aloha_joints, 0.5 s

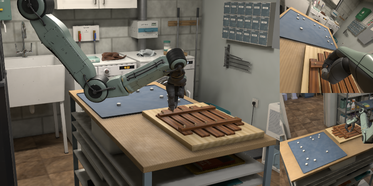R joints 24 30 89 40 -111 -70, 625 -108 97, 0 1 -100, 46 89 1, 12, tips 19 40 149, 30 72 149, 7 71 150, -13 52 67. Torso joints 695. Base. Camera 27 -1492 568, 30 92 -27, 95 -31 0
[0.424, 0.522, 1.547, 0.704, -1.930, -1.214, 0.11, 0.019, 0.040, 0.149, 0.030, 0.072, 0.149, 0.007, 0.071, 0.150, -0.013, 0.052, 0.067, 0.695, 0.000, 0.000, 0.000]

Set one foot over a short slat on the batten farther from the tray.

[0.616, 0.619, 1.367, 0.696, -1.903, -1.322, 0.00, 0.020, 0.057, 0.144, 0.029, 0.065, 0.147, 0.007, 0.064, 0.146, -0.013, 0.052, 0.067, 0.695, 0.000, 0.000, 0.000]
